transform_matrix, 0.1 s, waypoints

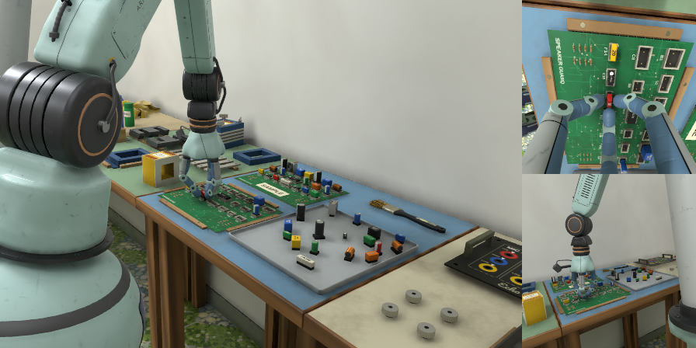R 294 307 25, 4 5 -100, 96 -28 2, 13, tips 0 -16 146, 12 8 147, -11 7 146. Base. Camera -108 -641 411, 48 82 -31, 87 -49 3
matrix: 0.276 0.961 0.035 0.294 0.960 -0.277 0.046 0.307 0.054 0.021 -0.998 0.025; gripper: 0.013; thumb: 0.000 -0.016 0.146; index: 0.012 0.008 0.147; middle: -0.011 0.007 0.146
base: 0.000 0.000 0.000

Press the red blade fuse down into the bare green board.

matrix: 0.275 0.961 0.036 0.294 0.960 -0.277 0.047 0.308 0.055 0.021 -0.998 0.025; gripper: 0.015; index: 0.014 0.009 0.147; middle: -0.013 0.007 0.147
